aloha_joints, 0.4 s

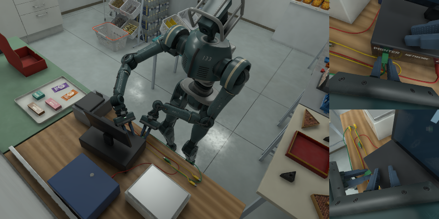R joints 57 31 -73 74 99 -49 -55, 546 -46 101, 14 70 -70, 98 -19 1, 24. L joints 22 -2 -56 87 -24 -85 69, 478 -13 48, 68 17 -72, 24 -97 0, 16. Torso joints 466. Base. Camera 973 499 1080, -54 -41 -74, -69 72 10
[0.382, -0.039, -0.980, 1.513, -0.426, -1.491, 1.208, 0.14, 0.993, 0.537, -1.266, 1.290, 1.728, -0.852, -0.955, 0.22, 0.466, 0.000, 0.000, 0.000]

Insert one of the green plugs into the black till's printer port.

[0.383, -0.029, -0.979, 1.509, -0.437, -1.460, 1.210, 0.00, 0.987, 0.524, -1.278, 1.267, 1.717, -0.852, -0.961, 0.22, 0.466, 0.000, 0.000, 0.000]
